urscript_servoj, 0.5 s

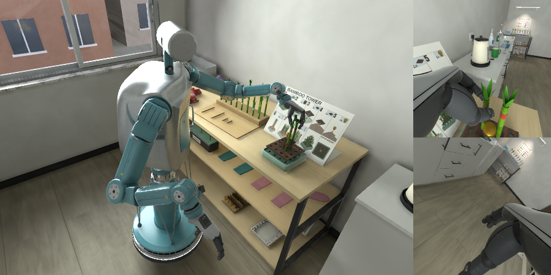R joints -18 27 38 129 25 -83 23, 324 -502 58, 0 -1 -100, 82 -58 0, 96, tips 15 -12 123, 21 106 124, 4 106 125. L joints 65 23 -36 68 69 -57 29, 674 107 206, -3 -70 -71, -100 8 -4, 8, tips 15 -31 125, 16 -65 125, 7 -45 63. Torso joints 295. Base. Camera 372 -1024 879, -10 81 -57, 99 14 2
servoj([-0.3058, 0.4705, 0.6658, 2.2532, 0.4350, -1.4434, 0.4074]) # right
rq_move(0) # right
set_thumb([0.015, -0.012, 0.123]) # right
set_index([0.021, 0.106, 0.124]) # right
set_middle([0.004, 0.106, 0.125]) # right
servoj([1.1305, 0.4065, -0.6264, 1.1873, 1.2106, -1.0010, 0.5001]) # left
rq_move(233) # left
set_thumb([0.015, -0.031, 0.125]) # left
set_index([0.016, -0.065, 0.125]) # left
set_middle([0.007, -0.045, 0.063]) # left
set_torso([0.295])
set_base([0.000, 0.000, 0.0000])

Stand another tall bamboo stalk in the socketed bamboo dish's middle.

servoj([-0.3062, 0.4703, 0.6659, 2.2540, 0.4348, -1.4437, 0.4076]) # right
servoj([1.1441, 0.4208, -0.6150, 1.1816, 1.2291, -1.0208, 0.4866]) # left
rq_move(224) # left
set_thumb([0.015, -0.028, 0.125]) # left
set_index([0.015, -0.066, 0.125]) # left
set_middle([0.006, -0.043, 0.071]) # left
